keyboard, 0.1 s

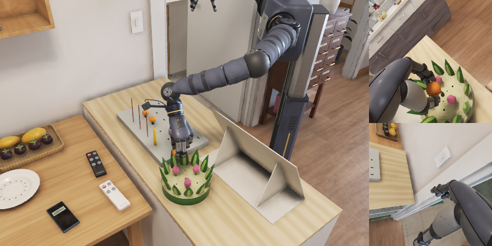R 109 504 1663, 0 100 0, -100 0 6, 96, tips 15 -12 123, 21 106 124, 4 106 125, -13 107 122, -28 104 102. L -17 783 864, -3 100 -2, -41 1 91, 27, tips 15 -25 125, 24 -67 125, 7 -68 126, -10 -41 62, -21 -40 56. Base. Camera 959, 1 60 80, 100 -2 0

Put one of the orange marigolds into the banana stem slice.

L> f12 s11 x14
